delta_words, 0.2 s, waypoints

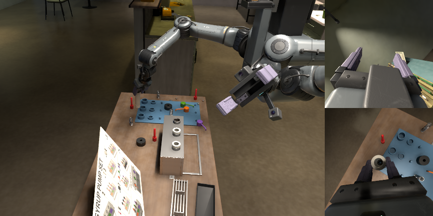R -122 776 1421, -30 86 40, 80 0 60, 40. L 168 257 476, -52 -22 -82, -59 79 16, 94. Base. Camera 1748, 2 53 85, 100 -3 0

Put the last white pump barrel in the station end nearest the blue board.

R right 38 up 16 near 33 tipaway 0 close 6 L right 0 tipright 1 B500499500
